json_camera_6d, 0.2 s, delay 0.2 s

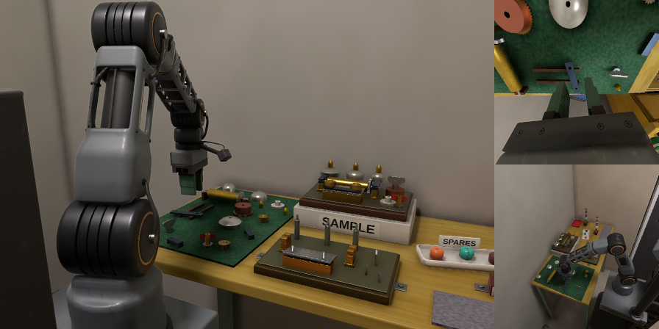R -139 59 1003, 1 97 25, -31 24 -92, 28. Base. Camera 1261, -1 -97 -25
{"arm": {"position": [-0.139, 0.059, 1.003], "rotation": [0.952, 0.063, -0.299, -0.305, 0.240, -0.921], "gripper": 0.028}, "base": [0.000, 0.000, 0.000]}

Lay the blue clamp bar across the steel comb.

{"arm": {"position": [-0.158, 0.092, 1.032], "rotation": [0.960, 0.065, -0.273, -0.280, 0.244, -0.928], "gripper": 0.028}, "base": [0.000, 0.000, 0.000]}
